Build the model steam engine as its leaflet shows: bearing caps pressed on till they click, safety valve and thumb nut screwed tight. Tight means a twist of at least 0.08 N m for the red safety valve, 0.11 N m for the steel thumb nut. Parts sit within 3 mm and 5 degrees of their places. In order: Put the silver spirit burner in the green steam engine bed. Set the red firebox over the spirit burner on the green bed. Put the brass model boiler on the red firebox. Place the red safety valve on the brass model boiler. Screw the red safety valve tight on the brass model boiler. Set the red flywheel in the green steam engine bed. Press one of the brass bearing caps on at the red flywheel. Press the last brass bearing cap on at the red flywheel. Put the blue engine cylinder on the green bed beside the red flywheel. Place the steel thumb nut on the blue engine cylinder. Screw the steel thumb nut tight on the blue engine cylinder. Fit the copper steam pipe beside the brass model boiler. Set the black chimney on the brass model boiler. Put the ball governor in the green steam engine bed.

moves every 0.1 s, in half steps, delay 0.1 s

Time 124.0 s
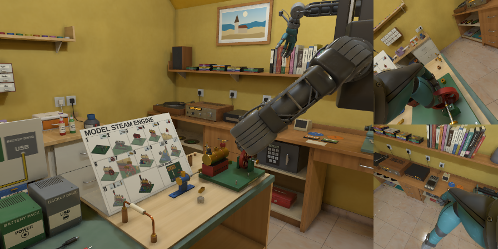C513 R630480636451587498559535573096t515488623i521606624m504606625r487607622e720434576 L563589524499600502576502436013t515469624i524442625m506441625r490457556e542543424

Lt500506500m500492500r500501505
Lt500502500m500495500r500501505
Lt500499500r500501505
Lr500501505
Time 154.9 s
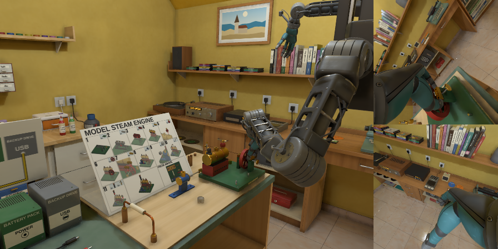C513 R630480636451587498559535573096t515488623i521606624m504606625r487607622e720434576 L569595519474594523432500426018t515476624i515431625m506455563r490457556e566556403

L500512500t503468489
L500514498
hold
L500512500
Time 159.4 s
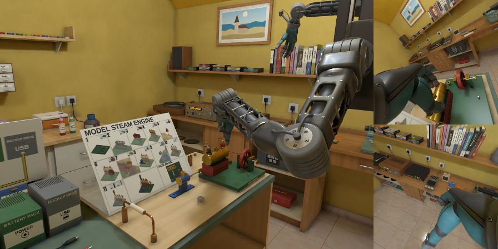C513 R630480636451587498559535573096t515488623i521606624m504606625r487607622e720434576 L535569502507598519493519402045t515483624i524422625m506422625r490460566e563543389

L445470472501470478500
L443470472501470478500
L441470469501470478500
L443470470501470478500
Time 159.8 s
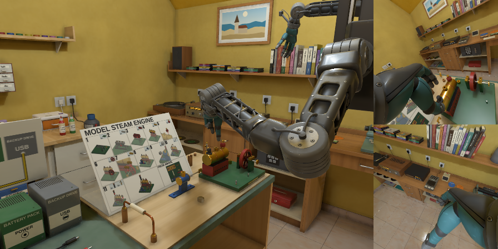C513 R630480636451587498559535573096t515488623i521606624m504606625r487607622e720434576 L524562497518596522517519403050t515486624i523421625m506421625r490460566e562542388

L443470470502470480500
L443472470502470480500
L443474470501470478500
L443476472501470478500
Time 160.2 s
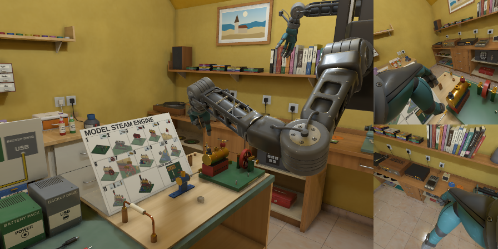C513 R630480636451587498559535573096t515488623i521606624m504606625r487607622e720434576 L512556491528592528541515410050t515486624i523421625m506421625r490460566e561540388

L443486470500470480500
L445500468500468480500
L445526470502470480500
L447550472502472480500
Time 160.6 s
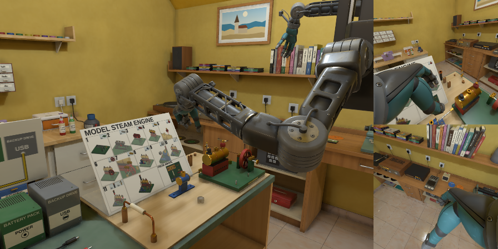C513 R630480636451587498559535573096t515488623i521606624m504606625r487607622e720434576 L500554485535587536562507422050t515486624i523421625m506421625r490460566e559540388

L460578477501478484500
L473596484500484490500
L486608491499490494500
L493604496
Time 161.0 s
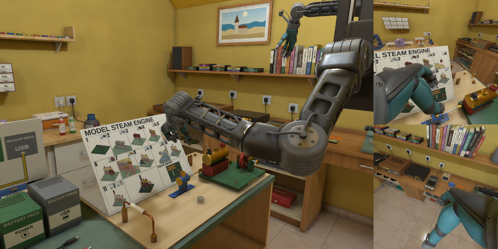C513 R630480636451587498559535573096t515488623i521606624m504606625r487607622e720434576 L492571481539582542573500432050t515486624i523421625m506421625r490460566e562545391

L496594497500498500500
L500582500
L500560500
L500538500
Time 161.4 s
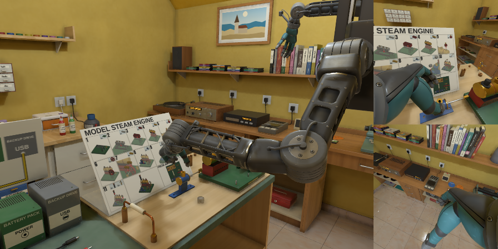C513 R630480636451587498559535573096t515488623i521606624m504606625r487607622e720434576 L491590480539582542574500433050t515486624i523421625m506421625r490460566e565550395

L498518498
L500506500
hold
hold
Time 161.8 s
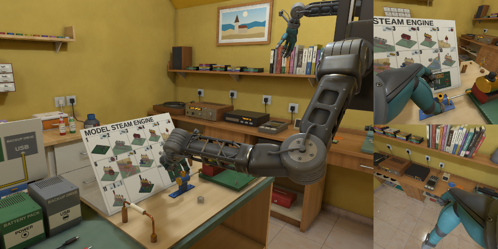C513 R630480636451587498559535573096t515488623i521606624m504606625r487607622e720434576 L491593480538582542574500433050t515486624i523421625m506421625r490460566e566551396

hold
L504514501
L508530502
L509538504
L507536506500498500500
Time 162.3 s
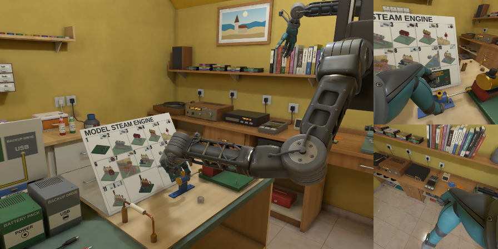C513 R630480636451587498559535573096t515488623i521606624m504606625r487607622e720434576 L492598481538582542574500433050t515486624i523421625m506421625r490460566e567553397

L505530505
L505526505
hold
L502504502
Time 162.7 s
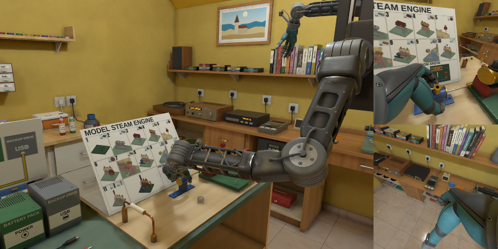C513 R630480636451587498559535573096t515488623i521606624m504606625r487607622e720434576 L493603482538582543575500433050t515486624i523421625m506421625r490460566e568554398

hold
hold
Lt500495501i500505500m500505500
hold
Lt500495500i500505500m500505500
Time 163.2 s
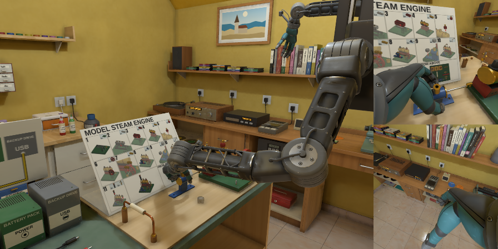C513 R630480636451587498559535573096t515488623i521606624m504606625r487607622e720434576 L493603482538582543575500434046t515484624i523423625m506423625r490460566e568554398

Lt500495500i500505500m500505500
Lt500496500i500505500m500505500
Lt500496500i500505500m500505500
Lt500496500i500505500m500505500
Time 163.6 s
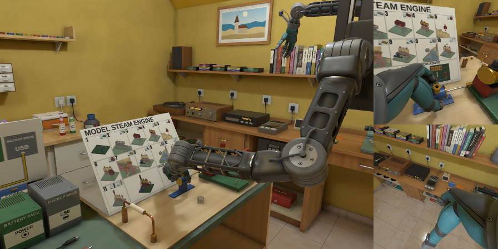C513 R630480636451587498559535573096t515488623i521606624m504606625r487607622e720434576 L493603482538582543575500433034t515478625i523429625m506430625r490460566e568554398

Lt500495500i500505500m500505500
Li500505500m500505500
Lt499495500i500505500m500505500
Lt500495499i500502499m500503499
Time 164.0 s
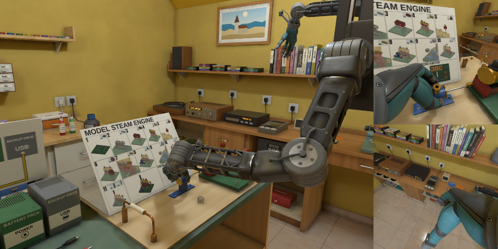C513 R630480636451587498559535573096t515488623i521606624m504606625r487607622e720434576 L493603482538582543575500434025t516474625i523434626m506435626r490460566e568554398

Lt501483495i499507497m500507496r500500498
Lt503472490i498512496m500512494r500500497
Lt503470488i498515495m500515493r500500497
Lt503470488m499516493r500500497
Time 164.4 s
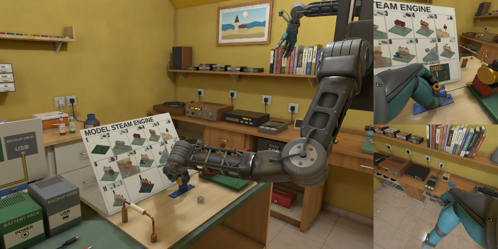C513 R630480636451587498559535573096t515488623i521606624m504606625r487607622e720434576 L493604482538582543575500433021t516471624i523435625m507435625r490460563e568554398

Lt503471489i498516495r500500497
Lr500500497
Lr500500497
hold
L498488500r500499497
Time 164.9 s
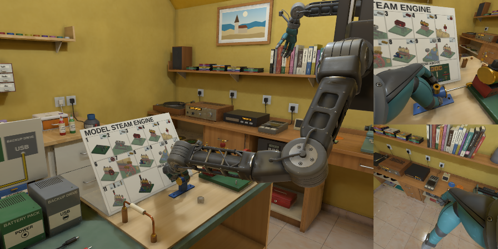C513 R630480636451587498559535573096t515488623i521606624m504606625r487607622e720434576 L493603482538582543575500433021t515472624i523435625m505436625r490460559e568554398

L498464500
L500436500
L504416499r500499499
L514408503
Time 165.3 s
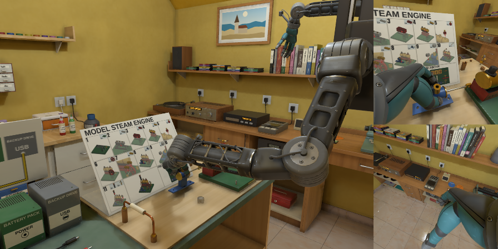C513 R630480636451587498559535573096t515488623i521606624m504606625r487607622e720434576 L494594482538582543575500434021t515472624i523435625m505436625r490459557e567551394

L527408508
L549420512m500515494r500499499
L568436516
L582458519
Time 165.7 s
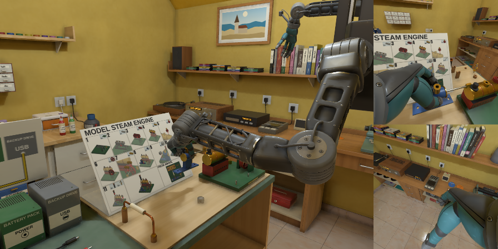C513 R630480636451587498559535573096t515488623i521606624m504606625r487607622e720434576 L501577484538582542575500433021t516472624i523435625m505436625r490458556e570547387

L589474523
L595488524
L595496524
L595498524500500498500
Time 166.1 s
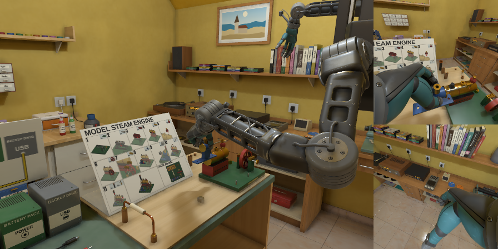C513 R630480636451587498559535573096t515488623i521606624m504606625r487607622e720434576 L521572488538582542575500433021t516472624i523436625m505436625r490457556e579548382

L595498524
L595502524
L595510524
L586528520
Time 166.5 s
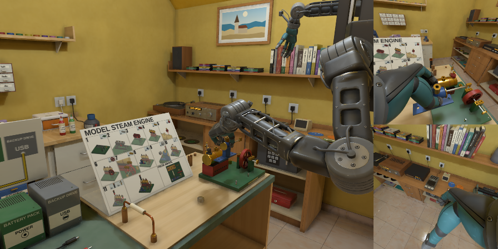C513 R630480636451587498559535573096t515488623i521606624m504606625r487607622e720434576 L541572493538582542575500434021t516472624i523436625m505436625r490457556e590550380

L570554517
L547568512
L523570505
L508558502
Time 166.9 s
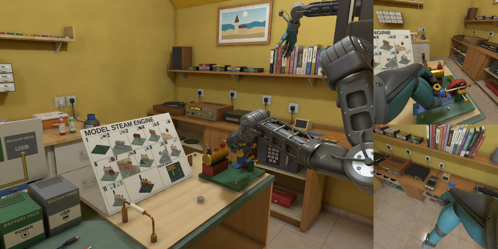C513 R630480636451587498559535573096t515488623i521606624m504606625r487607622e720434576 L554584496538582543575500434021t516472624i523436625m505436625r490457556e599552381

L502544500
L500524500
L498508500
hold
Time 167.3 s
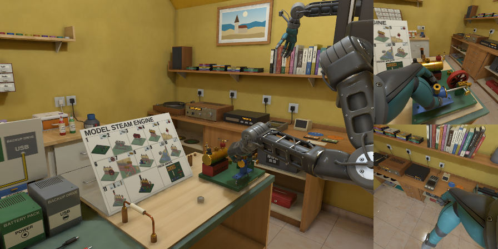C513 R630480636451587498559535573096t515488623i521606624m504606625r487607622e720434576 L555592496538582543575500434021t516472624i523436625m505436625r490457556e601552381

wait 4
L500500500
hold
hold
Lt502470488m500515493
L500500500
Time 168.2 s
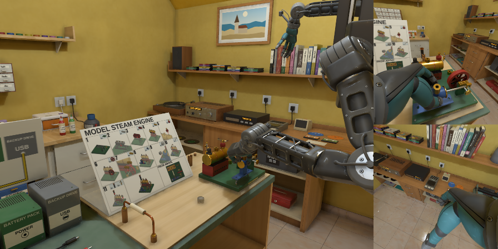C513 R630480636451587498559535573096t515488623i521606624m504606625r487607622e720434576 L555592496538582543575500434021t515472624i523436625m506436625r490457556e600552381

L500506502502502498500
L500510502
L498508502502502498500
L500506500
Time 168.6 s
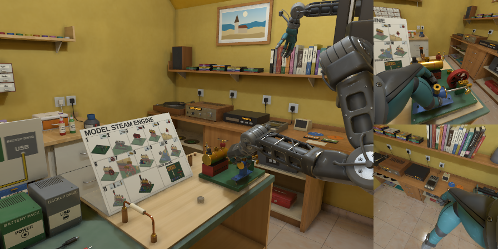C513 R630480636451587498559535573096t515488623i521606624m504606625r487607622e720434576 L555593496540581543574500433021t515472624i523436625m506436625r490457556e600552381

L500504500
L500502500
L500502500
L498502500
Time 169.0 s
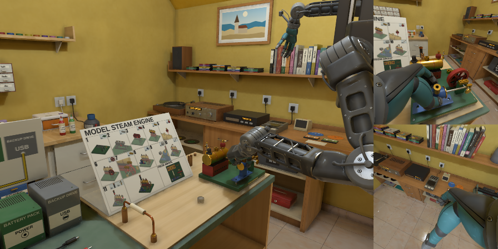C513 R630480636451587498559535573096t515488623i521606624m504606625r487607622e720434576 L555594496540581543574500433021t515472624i523436625m506436625r490457556e600552381

L500504500
hold
L500506500
L500510500
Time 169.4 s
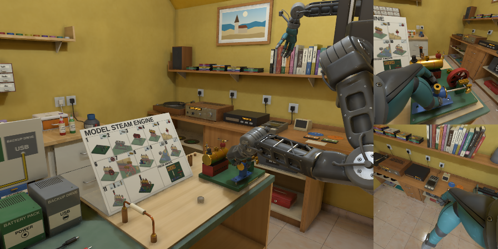C513 R630480636451587498559535573096t515488623i521606624m504606625r487607622e720434576 L554595496540581544574500433021t515472624i523436625m506436625r490457556e600552381

L500514498
L498516498
L499518496
L500496498
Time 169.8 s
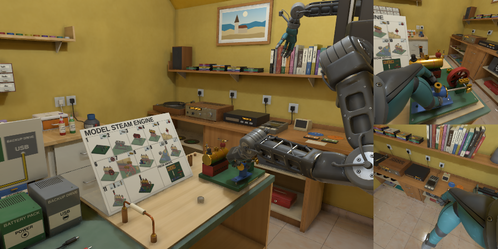C513 R630480636451587498559535573096t515488623i521606624m504606625r487607622e720434576 L554597497540580544574500433019t516471624i523435625m506439624r490457556e600553382

Lm499511495
Lt504473490i498518494m500510497
hold
hold
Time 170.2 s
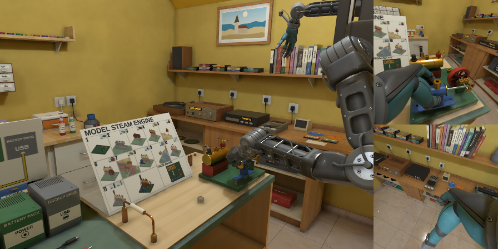C513 R630480636451587498559535573096t515488623i521606624m504606625r487607622e720434576 L555596496540581543574500433013t513467623i523436625m507441624r490457556e600553381

Lt506474489m499510495
L498498498502500502500
L501500496507496506500
L501502496511494506500
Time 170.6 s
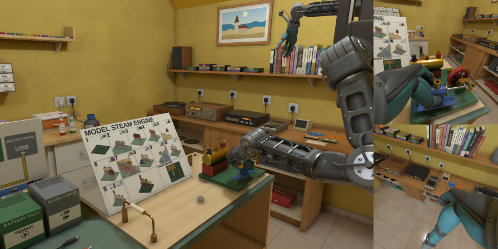C513 R630480636451587498559535573096t515488623i521606624m504606625r487607622e720434576 L554595496538581546575503433013t513467623i523436625m506441624r490457556e601552381

L502504498513494507500
L500502498512496509500t507474489i498518493m499510496
L500502498512496509500
L500502498509496506500
